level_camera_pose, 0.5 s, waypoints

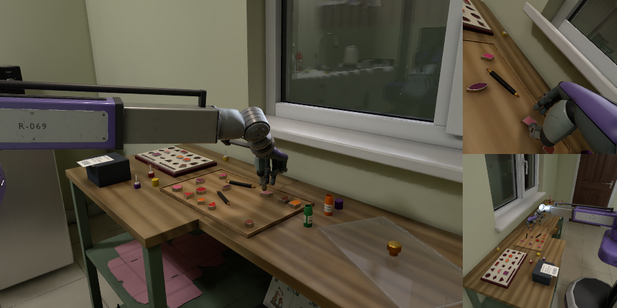R 90 380 949, 2 100 4, 48 -4 88, 25, tips 15 27 122, 24 67 123, 6 68 123, -8 31 78, -18 32 70. Base. Camera 429, -1 29 96, 100 3 0
R522595487502600504548496588025t500500500i500500500m500500500r500500500l500500500 B500500500

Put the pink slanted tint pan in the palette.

R522599487502600503548496588026r500499499
